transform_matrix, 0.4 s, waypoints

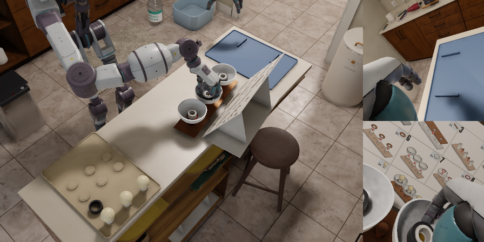R 735 223 89, -1 1 -100, 96 28 0, 30, tips 13 24 153, 24 93 155, 9 55 80. L 382 613 194, 0 0 -100, -71 -71 0, 119, tips 22 22 148, 30 -138 149, 6 -138 150. Camera 1558 -551 1267, -50 38 -78, 60 80 0
right matrix: -0.279 0.960 -0.005 0.735 0.960 0.279 0.006 0.223 0.007 -0.003 -1.000 0.089; gripper: 0.030; thumb: 0.013 0.024 0.153; index: 0.024 0.093 0.155; middle: 0.009 0.055 0.080
left matrix: 0.709 -0.705 0.002 0.382 -0.705 -0.709 -0.001 0.613 0.002 -0.001 -1.000 0.194; gripper: 0.119; thumb: 0.022 0.022 0.148; index: 0.030 -0.138 0.149; middle: 0.006 -0.138 0.150

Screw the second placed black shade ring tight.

right matrix: -0.281 0.960 -0.008 0.734 0.960 0.281 0.002 0.223 0.004 -0.007 -1.000 0.090; gripper: 0.036; thumb: 0.022 0.019 0.153; index: 0.022 0.097 0.154; middle: 0.009 0.054 0.091
left matrix: 0.709 -0.705 0.000 0.382 -0.705 -0.709 0.001 0.613 0.000 -0.001 -1.000 0.194; thumb: 0.021 0.023 0.148
